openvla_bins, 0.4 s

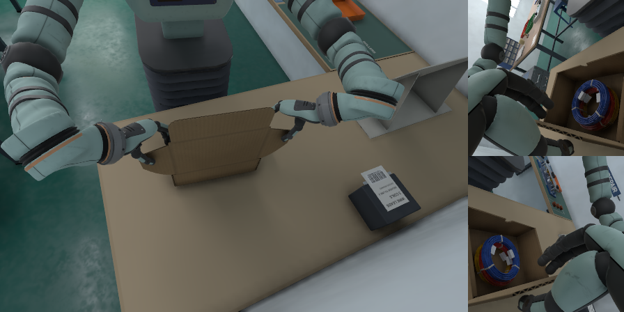R -152 -10 488, 20 47 86, 59 -76 28, 37, tips 13 14 104, 18 64 106, 4 63 105. L 94 -55 542, -37 57 74, 87 50 5, 38, tips 13 -14 104, 18 -65 106, 4 -63 105. Base. Camera 628, 10 -49 -86

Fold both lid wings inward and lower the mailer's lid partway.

126 126 131 128 159 175 78 128 129 128 128 122 128 128 125 128 128 125 132 136 96 83 80 128 125 128 128 134 128 128 131 128 128 128 128
